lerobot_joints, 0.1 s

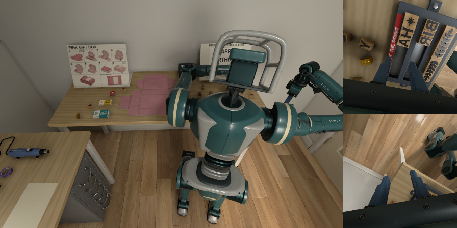R joints 120 82 -100 121 -76 104 -19, 341 -359 147, 1 1 -100, -86 50 0, 42. L joints 88 1 -83 85 -92 97 11, 413 -79 63, 0 0 -100, -95 -30 0, 36. Torso joints 272. Base. Camera -510 112 801, 67 16 -72, 23 -97 -1
{"right_j1.pos": 120.1, "right_j2.pos": 81.8, "right_j3.pos": -100.3, "right_j4.pos": 120.9, "right_j5.pos": -76.1, "right_j6.pos": 104.0, "right_j7.pos": -19.3, "right_grip.pos": 38, "left_j1.pos": 88.2, "left_j2.pos": 1.0, "left_j3.pos": -83.5, "left_j4.pos": 84.9, "left_j5.pos": -92.4, "left_j6.pos": 96.5, "left_j7.pos": 11.2, "left_grip.pos": 33, "t1.pos": 272.0, "forward.pos": 0.0, "left.pos": 0.0, "turn_left.pos": 0.0}

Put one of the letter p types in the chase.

{"right_j1.pos": 120.1, "right_j2.pos": 81.8, "right_j3.pos": -100.3, "right_j4.pos": 120.9, "right_j5.pos": -76.1, "right_j6.pos": 104.0, "right_j7.pos": -19.3, "right_grip.pos": 38, "left_j1.pos": 87.4, "left_j2.pos": 11.9, "left_j3.pos": -82.7, "left_j4.pos": 98.9, "left_j5.pos": -91.3, "left_j6.pos": 97.3, "left_j7.pos": 17.4, "left_grip.pos": 38, "t1.pos": 272.0, "forward.pos": 0.0, "left.pos": 0.0, "turn_left.pos": 0.0}
